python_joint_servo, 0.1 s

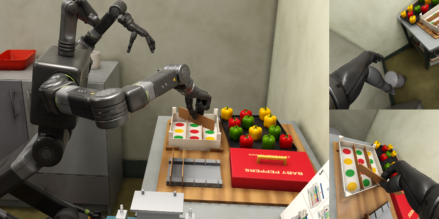R joints 114 54 -94 107 91 -54 15, 536 -159 951, 6 5 -100, 75 65 8, 0, tips 15 40 123, 22 52 125, 7 52 123, -10 40 61, -20 36 57. L joints -45 80 103 123 96 -99 24, 324 432 1052, 0 0 -100, -100 0 0, 96, tips 15 12 123, 21 -106 124, 4 -106 125, -13 -107 122, -28 -104 102. Torso joints 184. Base. Camera 368 -1514 1517, 4 93 -37, 100 -4 1
right.servo_j([1.995, 0.948, -1.648, 1.869, 1.583, -0.946, 0.257])
right.gripper.move(0.000)
right.move_thumb(0.015, 0.040, 0.123)
right.move_index(0.022, 0.052, 0.125)
right.move_middle(0.007, 0.052, 0.123)
right.move_ring(-0.010, 0.040, 0.061)
right.move_little(-0.020, 0.036, 0.057)
left.servo_j([-0.794, 1.403, 1.795, 2.146, 1.682, -1.730, 0.418])
left.gripper.move(0.096)
left.move_thumb(0.015, 0.012, 0.123)
left.move_index(0.021, -0.106, 0.124)
left.move_middle(0.004, -0.106, 0.125)
left.move_ring(-0.013, -0.107, 0.122)
left.move_little(-0.028, -0.104, 0.102)
torso.move(0.184)
base.move(0.000, 0.000, 0.000)

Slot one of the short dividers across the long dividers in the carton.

right.servo_j([1.948, 0.845, -1.605, 1.790, 1.680, -0.930, 0.075])
right.gripper.move(0.001)
right.move_thumb(0.018, 0.061, 0.114)
right.move_index(0.020, 0.041, 0.120)
right.move_middle(0.005, 0.042, 0.118)
right.move_ring(-0.010, 0.041, 0.061)
right.move_little(-0.019, 0.036, 0.058)
left.servo_j([-0.794, 1.402, 1.794, 2.147, 1.682, -1.729, 0.418])
